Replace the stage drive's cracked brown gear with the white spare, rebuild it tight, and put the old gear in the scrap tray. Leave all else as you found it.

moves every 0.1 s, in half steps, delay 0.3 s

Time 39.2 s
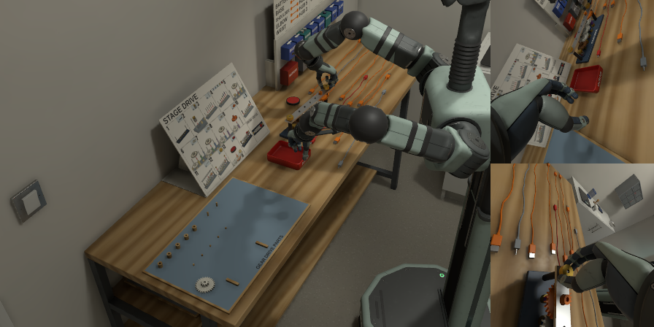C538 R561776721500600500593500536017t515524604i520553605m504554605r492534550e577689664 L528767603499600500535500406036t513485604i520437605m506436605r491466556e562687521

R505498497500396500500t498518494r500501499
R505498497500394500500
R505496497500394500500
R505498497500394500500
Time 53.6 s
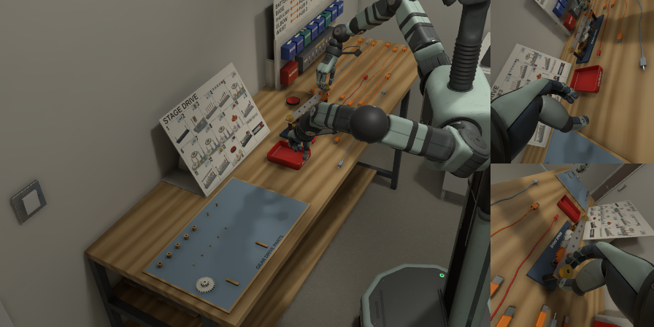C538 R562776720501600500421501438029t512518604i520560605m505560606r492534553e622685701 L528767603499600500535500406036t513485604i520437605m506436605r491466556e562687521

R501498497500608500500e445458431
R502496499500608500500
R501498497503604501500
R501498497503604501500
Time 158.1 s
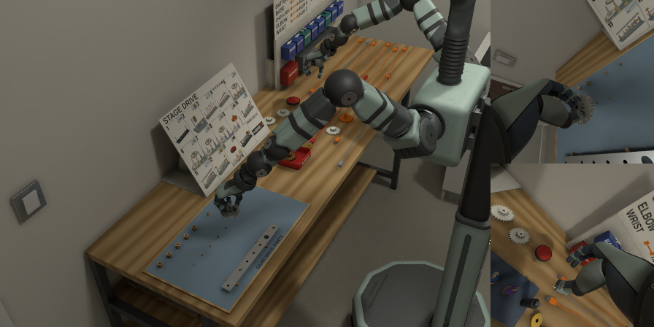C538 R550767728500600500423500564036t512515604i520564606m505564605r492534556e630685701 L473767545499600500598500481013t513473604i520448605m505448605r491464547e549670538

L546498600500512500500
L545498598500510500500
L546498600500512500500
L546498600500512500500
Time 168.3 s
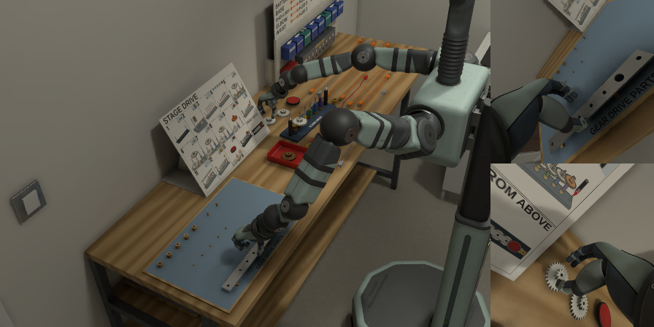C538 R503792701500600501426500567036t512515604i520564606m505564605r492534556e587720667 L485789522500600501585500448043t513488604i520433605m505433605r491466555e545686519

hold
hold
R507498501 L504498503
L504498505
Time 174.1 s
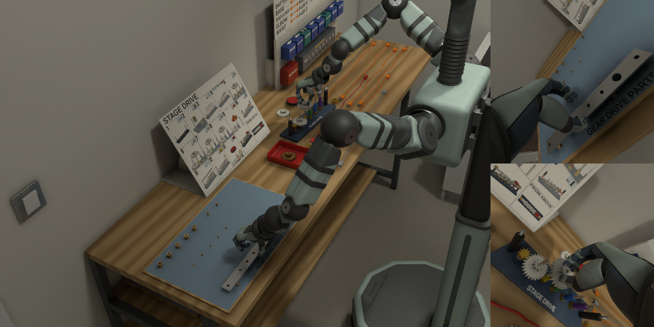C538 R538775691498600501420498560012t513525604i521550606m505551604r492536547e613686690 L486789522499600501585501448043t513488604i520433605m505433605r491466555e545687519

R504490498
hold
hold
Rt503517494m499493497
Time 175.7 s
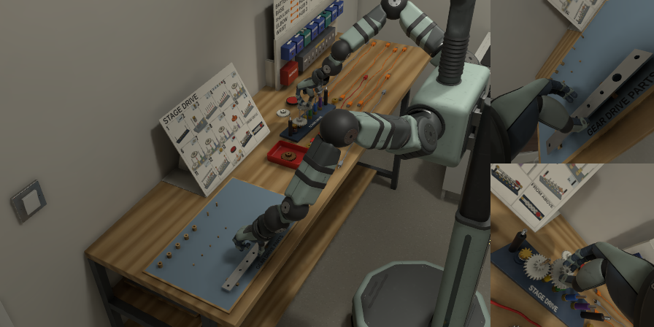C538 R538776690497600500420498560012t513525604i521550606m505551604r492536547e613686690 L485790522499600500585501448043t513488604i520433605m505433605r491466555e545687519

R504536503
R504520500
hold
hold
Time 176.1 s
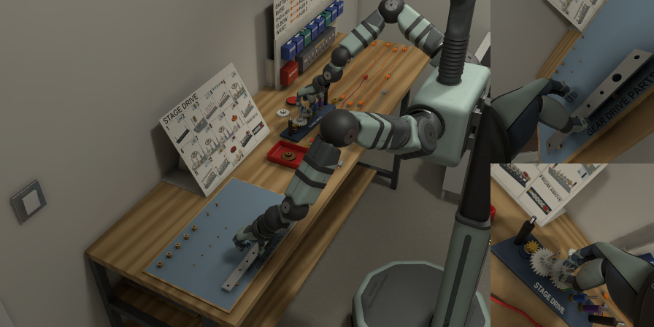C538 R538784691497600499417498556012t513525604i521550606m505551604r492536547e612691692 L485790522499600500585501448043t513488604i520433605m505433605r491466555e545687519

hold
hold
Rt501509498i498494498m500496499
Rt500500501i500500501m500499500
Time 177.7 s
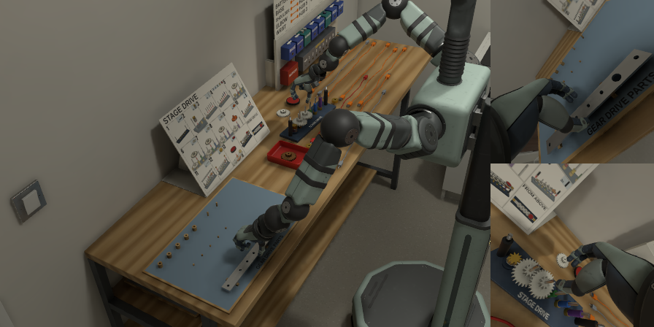C538 R534772696497600500421498561038t513515604i520565605m505565605r492535552e613686690 L486789522499600500585501448043t513488604i520433605m505433605r491466555e545687519

R461552548502518499500
R483578524500516500500
R495584509500514500500
R502570504502512499500
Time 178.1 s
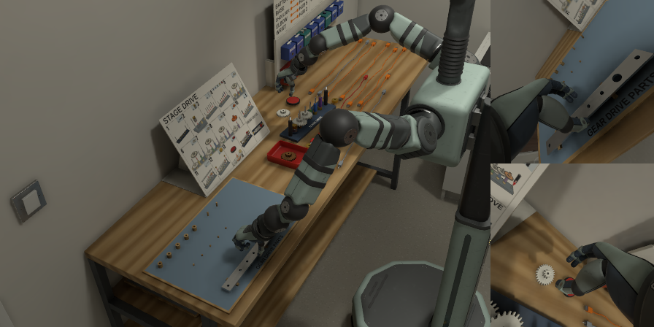C538 R520775712499600500429499571037t513515604i520564605m505564605r492534555e603696686 L485790522499600500585501448043t513488604i520433605m505433605r491466555e545687519

R504538500
R504512500501502502500
hold
hold
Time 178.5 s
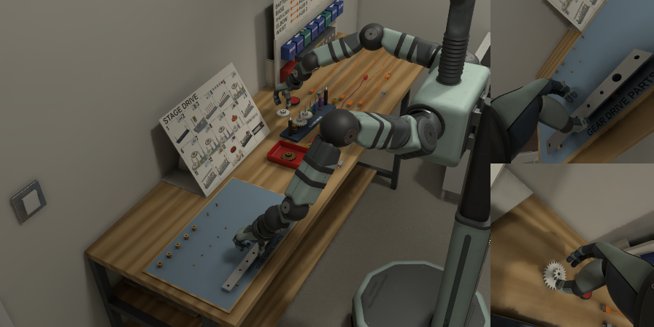C538 R519792713501600500436501577036t513515604i520564605m505564605r492534555e596710682 L485790522499600500585501448043t513488604i520433605m505433605r491466555e545687519

hold
hold
R504506498500512500500t500503500i500497500m500498500
R504514498500522500500t500505500i500496500m500496500
R504520498500520500500i500496500
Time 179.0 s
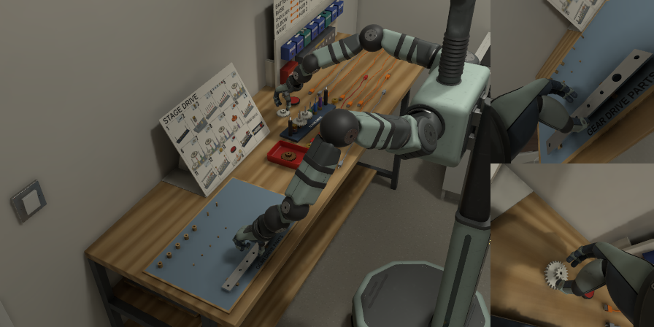C538 R519792713500600500437500577036t513515604i520564605m505564605r492534555e595711682 L486789522499600500585501448043t513488604i520433605m505433605r491466555e545687519

R503522501500510500500t500504500i500496500m500496500
R504516500t500504500i500496500m500496500
Ri500496500
R504500500t500504500i500496500m500496500
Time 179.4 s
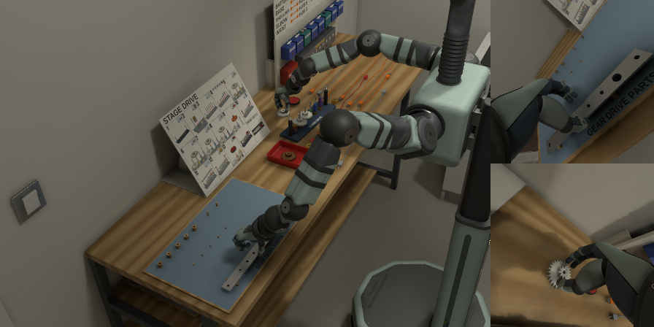C538 R519795713500600500446500584029t513518604i520560605m505561605r492534555e593715679 L485790522499600500585501448043t513488604i520433605m505433605r491466555e545687519

Rt500504500i500496500m500496500
Rt500504500i500496500
Rt500504500i500501500
Rt500501500i500499500m500501500
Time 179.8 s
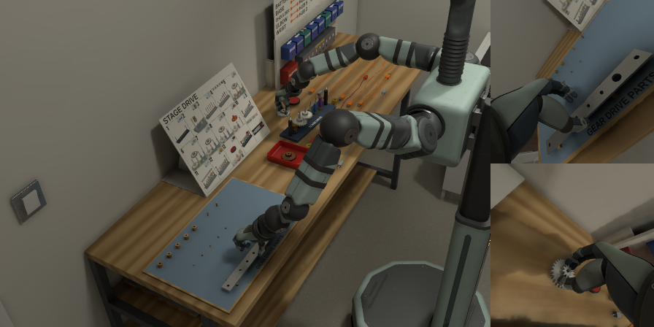C538 R519797713500600500447500585022t513522604i520556605m505557605r492534555e592716678 L486789522499600500585501448043t513488604i520433605m505433605r491466555e545687519

Rt501508498i499496499m500497499
Rt501515495i499491497m500493497r500500497
R504498500t502519493i498490496m500490496
R504480500
R503456501i498491497r500500498
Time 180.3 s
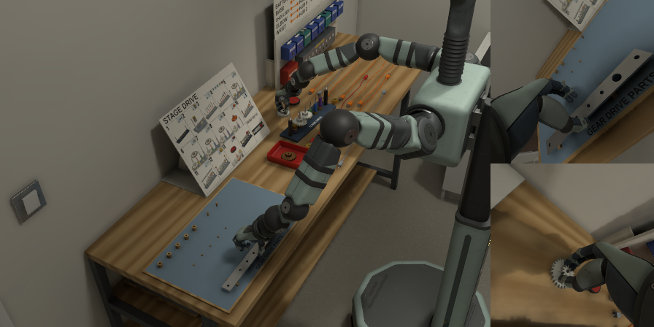C538 R519797713500600500447500585017t513525604i520554605m505555605r492534555e592716678 L486790522499600500585501448043t513488604i520433605m505433605r491466555e545687519

R503434501500496500500r500500498
R504422500500492500500m500490497r500500498
R504414500500490500500
R508416498500490500500m500490496r500500498
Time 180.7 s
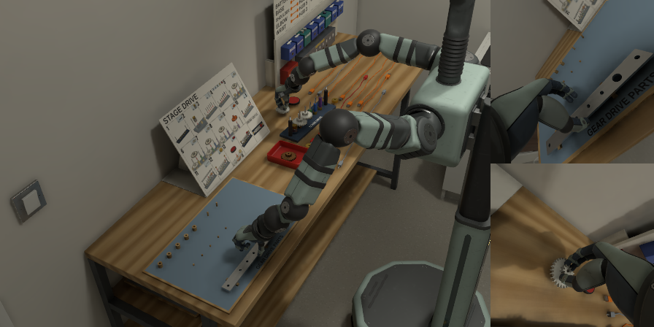C538 R519791713500600500447500585014t513527604i520552605m505554604r492534552e593713679 L485790522499600500585501448043t513488604i520433605m505433605r491466555e545687519

R525428488500490500500
R548440475500488500500e549440532
R572464461500488500500t501516494r500501498e562444541
R586486452500488500500
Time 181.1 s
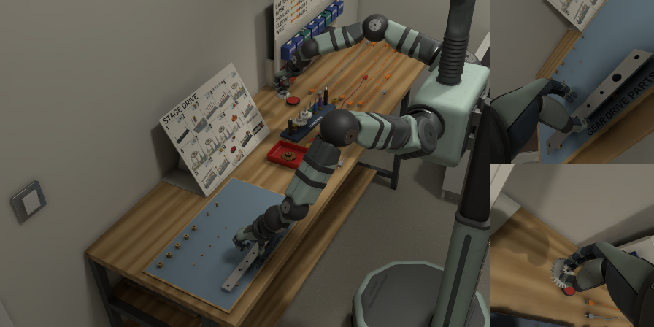C538 R520773713500600500441500580013t513527604i520553605m505553605r492534549e597701680 L485790522499600500585501448043t513488604i520433605m505433605r491466555e545687519

R590500448498488501500
R582508450497488499500
R553524468499490498500r500501500
R523534487
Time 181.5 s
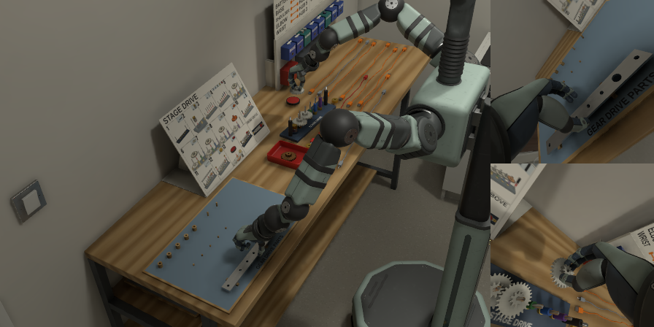C538 R535767704500600501434499575013t513527604i520553605m505553605r492535547e610688688 L486789522499600500585501448043t513488604i520433605m505433605r491466555e545687519

R507526497
hold
R503500501500498500500
hold
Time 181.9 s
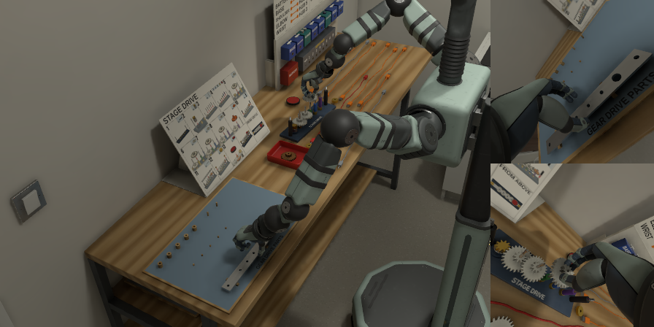C538 R544773698500600500430500571013t513527604i520553605m505553605r492536547e616685692 L486789522499600500585501448043t513488604i520433605m505433605r491466555e545687519

R505498502
R504498500500502500500
R504502500500510500500t500515495
R504504498501516502500
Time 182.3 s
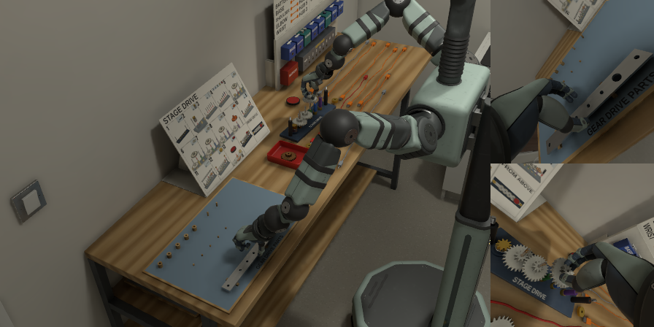C538 R544773698500600500429500570013t513527604i520553605m505553605r492536547e616686693 L486789522499600500585501448043t513488604i520433605m505433605r491466555e545687519

R504506498501512502500
R504506500500506500500
R504508500500504500500
R504510500500504500500
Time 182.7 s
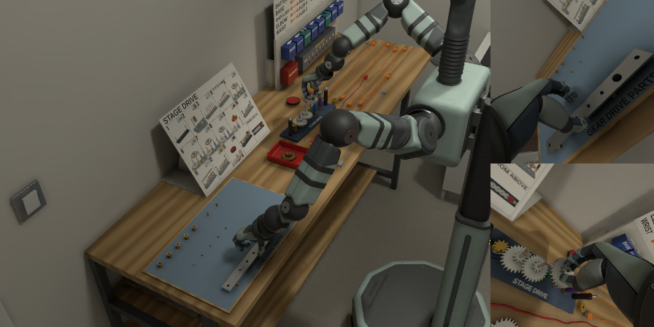C538 R544774698500600501435499576013t513527604i520552605m505553605r492536547e614686691 L485790522499600500585501448043t513488604i520433605m505433605r491466555e545687519

R503508501
hold
hold
hold
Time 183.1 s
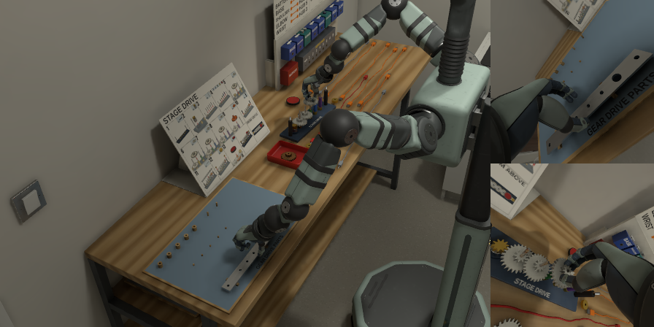C538 R544776698500600501437500578013t512526604i520552605m505553605r492536547e613687691 L486790522499600500585501448043t513488604i520433605m505433605r491466555e545687519

R503516501497506499500
R501534502497508499500
R500540500499506498500
R502530499
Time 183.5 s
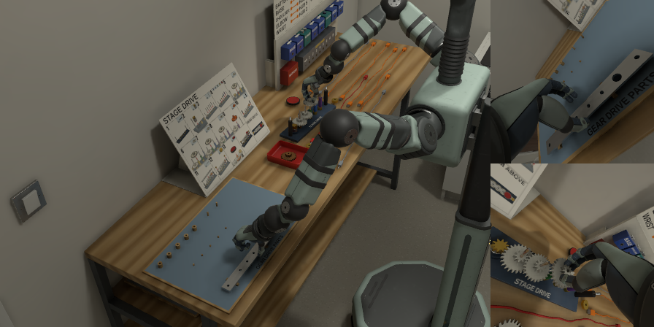C538 R544776698500600500437500578013t512526604i520552605m505553605r492536547e613687690 L485790522499600500585501448043t513488604i520433605m505433605r491466555e545687519

R504514500
R504502500
hold
hold
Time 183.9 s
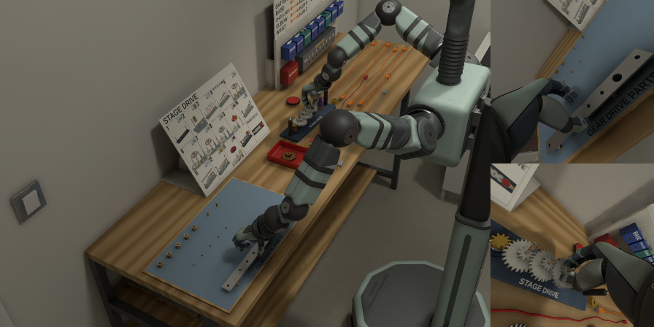C538 R544784698501600500440501580013t512526604i520552605m505553605r492536547e609691690 L485790522499600500585501448043t513488604i520433605m505433605r491466555e545687519

hold
Rt501508498i499496499m500495498
Rt501500500i500499500m500499500
Rt500499500i500501500m500501500
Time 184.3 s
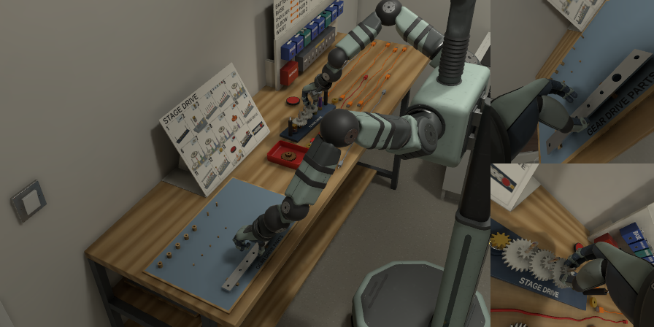C538 R544784698501600500440501580013t512526604i520552605m505553605r492536547e609692690 L486789522499600500585501448043t513488604i520433605m505433605r491466555e545687519

hold
Rt499500500i500501500m500501500
R503494501i500501500m500501500
R503474501t500496500i500505500m500505500
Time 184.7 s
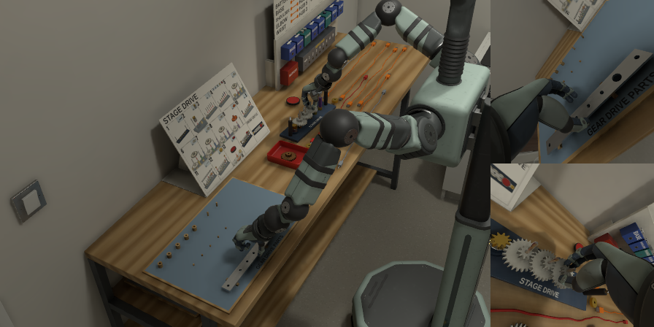C538 R544784698501600500440501580017t513524604i520553605m505554605r492536547e609692690 L485790522499600500585501448043t513488604i520433605m505433605r491466555e545687519

R505452497t500491500i499511500m500510500r500499504
R521442483501492502500t500491500r500498505
R541448465500484500500t500495500i500505500m500505500r500498506e540464510
R559468447500480500500m500501500r500499504
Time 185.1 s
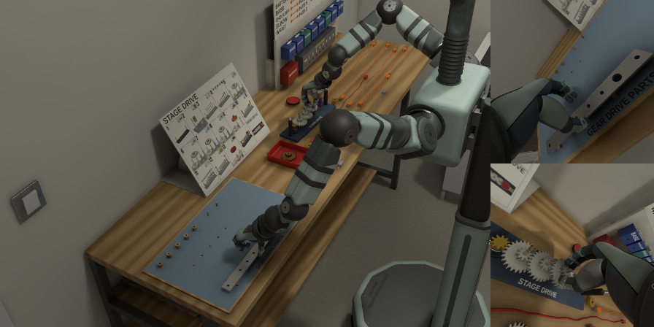C538 R544780698501600500440501580023t512522604i520557605m505557605r492536547e609690690 L485790522499600500585501448043t513488604i520433605m505433605r491466555e545687519

R569490436500480500500r500500503
R567514437500480500500
R559534443500480500500
R538560464500480500500r500500501
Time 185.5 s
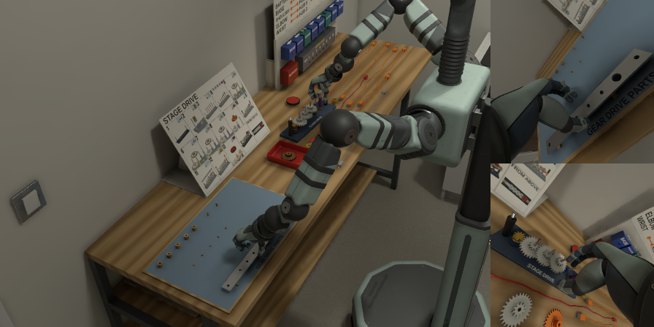C538 R553772689501600500431500573036t512515604i520564605m505564605r492534554e617682691 L486789522499600500585501448043t513488604i520433605m505433605r491466555e545687519

R519578484498480501500
R508576498498484501500e482560528
R505564502500488500500e484554523
R503536501
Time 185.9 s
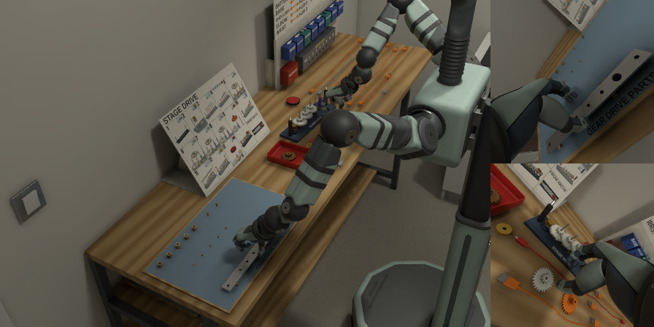C538 R563781678500600500421500561036t512515604i520564605m505564605r492534555e618683692 L486790522499600501585501448043t513488604i520433605m505433605r491466555e545687519

R502510499
hold
hold
R504510500498506501500t501502500i500499500m500498500
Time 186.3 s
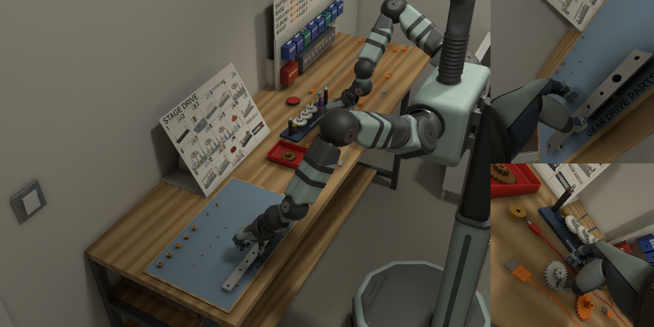C538 R563792679500600500417500556036t512515604i520564605m505564605r492534556e615693696 L485789523499600500585501448043t513488604i520433605m505433605r491466555e545687519

R504518500498512501500t501505500i500496500m500495500
R502522499500510500500
R502520499t500504500i500496500m500495500
R503512501500502500500t500504500i500496500m500495500
